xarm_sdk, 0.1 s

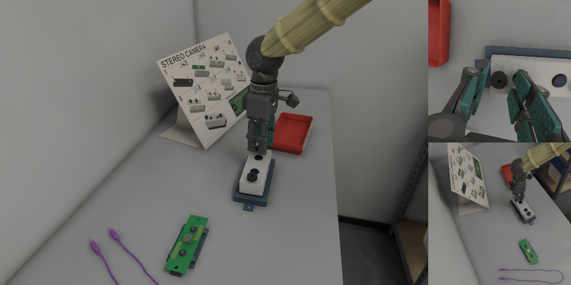R 800 -183 86, 0 0 -100, 6 100 0, 36. Camera 609 433 498, 40 -74 -54, -89 -45 -5
arm.set_servo_cartesian([799.9, -183.4, 86.0, 179.8, -0.1, 176.3])
arm.set_gripper_position(274)

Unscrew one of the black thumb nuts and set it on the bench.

arm.set_servo_cartesian([800.1, -183.4, 80.2, 179.8, 0.4, 176.3])
arm.set_gripper_position(115)
